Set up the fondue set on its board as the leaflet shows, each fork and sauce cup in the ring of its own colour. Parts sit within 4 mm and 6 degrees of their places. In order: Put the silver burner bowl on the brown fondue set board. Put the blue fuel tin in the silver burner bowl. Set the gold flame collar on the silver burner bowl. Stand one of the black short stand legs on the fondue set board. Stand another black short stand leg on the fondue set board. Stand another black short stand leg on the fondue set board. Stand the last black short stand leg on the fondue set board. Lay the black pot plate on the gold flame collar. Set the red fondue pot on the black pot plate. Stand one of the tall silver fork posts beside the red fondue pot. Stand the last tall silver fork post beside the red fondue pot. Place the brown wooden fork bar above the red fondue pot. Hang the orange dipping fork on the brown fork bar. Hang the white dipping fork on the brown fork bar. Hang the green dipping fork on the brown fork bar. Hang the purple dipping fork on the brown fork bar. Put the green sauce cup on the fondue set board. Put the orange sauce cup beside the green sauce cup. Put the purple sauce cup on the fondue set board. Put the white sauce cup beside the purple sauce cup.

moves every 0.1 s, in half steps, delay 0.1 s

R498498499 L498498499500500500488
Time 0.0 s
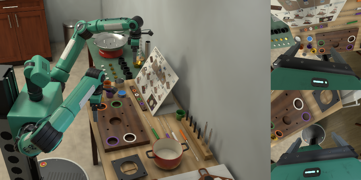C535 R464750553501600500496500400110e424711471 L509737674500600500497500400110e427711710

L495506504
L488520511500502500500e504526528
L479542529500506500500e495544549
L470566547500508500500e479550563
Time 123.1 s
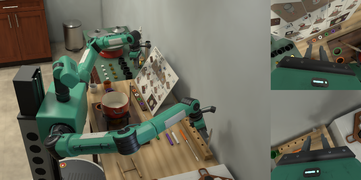C535 R604781550548587501503500400036e501739494 L513771696513599496471500404026e438758748

R527514498
R515506498
R508502498
hold
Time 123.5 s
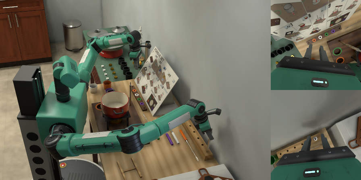C535 R610783550548588501502500400036e504742500 L513771696513599496471500404026e438758748

hold
R499498497498500499464
hold
R497498498
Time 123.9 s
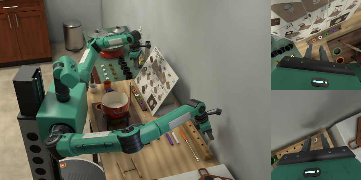C535 R610784550549587500502499400024e504743500 L513771696513599496471500404026e438758748

hold
hold
hold
R498482499
R498464499
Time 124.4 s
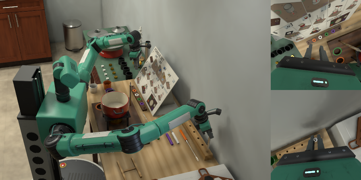C535 R610784550549587500502499400011e504743500 L513771696513599496471500404026e438758748

R496448500
R492440502501498498500
R469434511501496498500
R444438526502494501500
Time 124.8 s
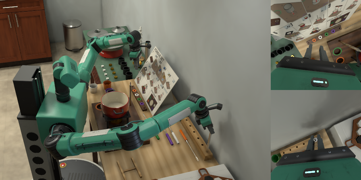C535 R610774550549587500503499400011e503739502 L513771696513599496471500404026e438758748

R418458536500492500500e471460475
R404482544500492500500e466464464
R397494547500492500500e469470466
R399498548501492503500e474476474
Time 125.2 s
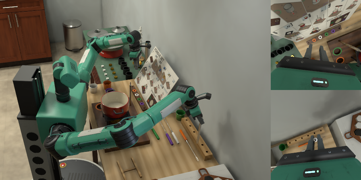C535 R594765558549587503508499400011e497730496 L513771696513599496471500404026e438758748

R398498549501492503500e477478481
R396498548502492501500e476478485
R395498550500492500500e478476491
R396498548500492500500e482478495
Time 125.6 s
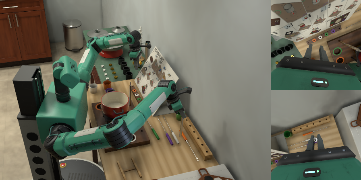C535 R572765569549587506514499401011e490725490 L513771696513599496471500404026e438758748

R396498548501492503500e483478501
R399498548501492503500e482476505
R398498549500492500500e484476511
R396500548500492500500e486476515
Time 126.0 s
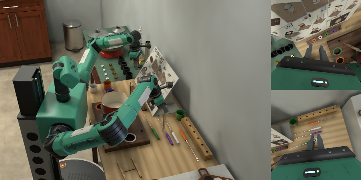C535 R550765580548587509520499402011e486719490 L513771696513599496471500404026e438758747

R396508548502492501500e488478519
R406516545502492501500e492480521
R432534533500492500500
R461544518499494502500
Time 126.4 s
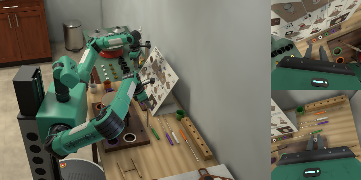C535 R529767591548587512526500403011e482713493 L513771696513599496471500404026e438758747

R482538505
R493522500502498501500
R497508498
hold
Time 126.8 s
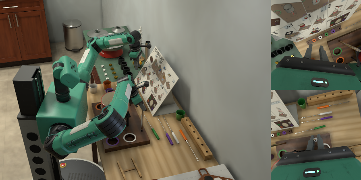C535 R523774593547587514529500404011e484715495 L513771696513599496471500404026e438758747

hold
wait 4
R497500498
R498506496
R498508496
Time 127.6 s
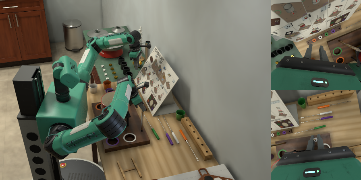C535 R523775593547587514529500404011e484715495 L513771696513599496471500404026e438758747

R496508495
R496510495
R498510496
R498510499
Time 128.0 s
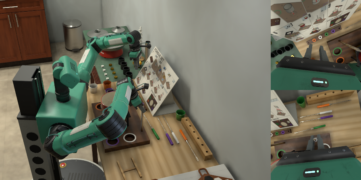C535 R523777593547587514529500404011e485716494 L513771696513599496471500404026e438758747

R498510499
R497508498
R498508496
R498510496
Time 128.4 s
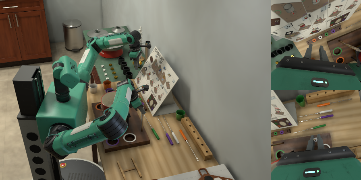C535 R523780593547587514529500404011e486716494 L513771696513599496471500404026e438758747

R498510499e501498506
R498510499
R497508498
R497508498
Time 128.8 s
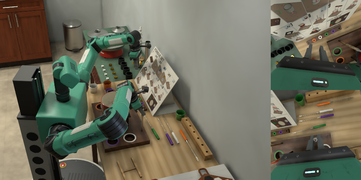C535 R523782593547587514529500404011e486716495 L513771696513599496471500404026e438758747

R498506499
hold
hold
R498498499
hold
